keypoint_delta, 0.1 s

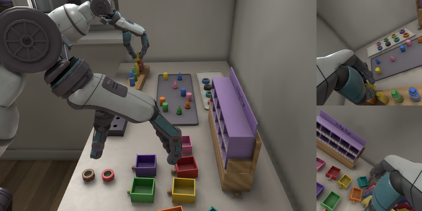R -60 326 346, 0 100 0, 100 0 -2, 119, tips 21 -14 152, 30 130 154, 6 130 155. L -112 417 1060, 4 100 1, -98 5 -19, 7, tips 21 -44 153, 33 -72 154, 9 -72 155. Base. Camera 554, -2 55 84, 100 4 0

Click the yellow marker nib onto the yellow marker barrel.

R500500500 L495503495507500504493500501t500493498i499503499m500505498 B500500500
